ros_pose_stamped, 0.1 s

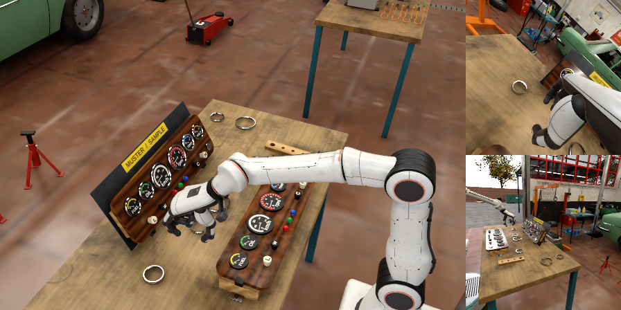R 646 70 100, -2 -2 -100, 98 19 -2, 38, tips 22 24 171, 22 106 167, 9 62 106, -14 57 94, -31 56 84. Base. Camera 210 843 1114, 29 -72 -62, -92 -40 3
pose: {position: {x: 0.6464, y: 0.0702, z: 0.1004}, orientation: {x: -0.637, y: -0.770, z: 0.014, w: 0.002}}
gripper: {position: 0.0384}
thumb: {thumb_x: 0.0215, thumb_y: 0.0244, thumb_z: 0.1708}
index: {index_x: 0.0216, index_y: 0.1058, index_z: 0.1675}
middle: {middle_x: 0.0092, middle_y: 0.0623, middle_z: 0.1056}
ring: {ring_x: -0.0140, ring_y: 0.0568, ring_z: 0.0937}
little: {little_x: -0.0308, little_y: 0.0559, little_z: 0.0841}
base: {forward: 0.0000, left: 0.0000, turn_left: 0.000}

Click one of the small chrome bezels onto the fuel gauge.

pose: {position: {x: 0.6829, y: 0.1077, z: 0.0824}, orientation: {x: -0.582, y: -0.813, z: 0.002, w: 0.002}}
gripper: {position: 0.0307}
thumb: {thumb_x: 0.0215, thumb_y: 0.0274, thumb_z: 0.1618}
index: {index_x: 0.0236, index_y: 0.0958, index_z: 0.1565}
middle: {middle_x: 0.0092, middle_y: 0.0623, middle_z: 0.1055}
ring: {ring_x: -0.0141, ring_y: 0.0567, ring_z: 0.0937}
little: {little_x: -0.0305, little_y: 0.0559, little_z: 0.0841}
base: {forward: 0.0000, left: -0.0001, turn_left: 0.000}
